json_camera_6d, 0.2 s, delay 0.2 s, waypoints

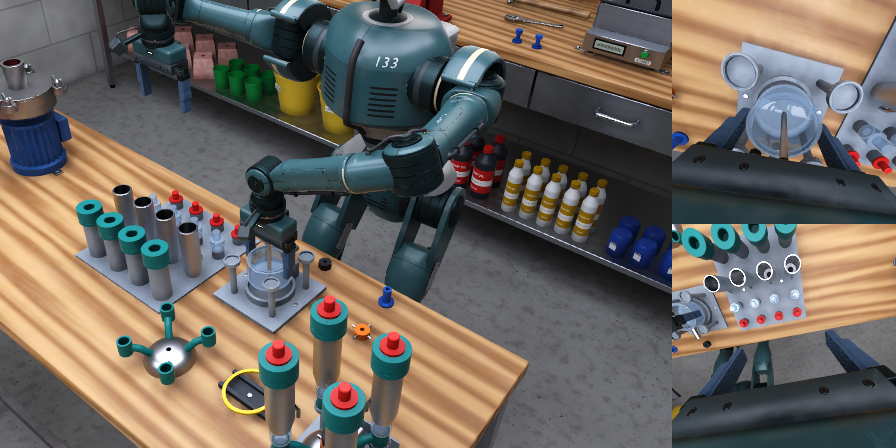R -357 -265 1353, -4 79 61, -81 -38 45, 110. L -136 77 1314, -4 79 61, -79 -40 46, 91. Base. Camera 949, 4 -79 -61
{"right": {"position": [-0.357, -0.265, 1.353], "rotation": [-0.589, 0.477, -0.653, -0.807, -0.384, 0.448], "gripper": 0.110}, "left": {"position": [-0.136, 0.077, 1.314], "rotation": [-0.606, 0.466, -0.644, -0.794, -0.396, 0.460], "gripper": 0.091}, "base": [0.000, 0.000, 0.000]}

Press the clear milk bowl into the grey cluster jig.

{"right": {"position": [-0.356, -0.265, 1.353], "rotation": [-0.589, 0.476, -0.653, -0.807, -0.384, 0.448], "gripper": 0.110}, "left": {"position": [-0.134, 0.081, 1.318], "rotation": [-0.605, 0.467, -0.645, -0.795, -0.396, 0.459], "gripper": 0.081}, "base": [0.000, 0.000, 0.000]}
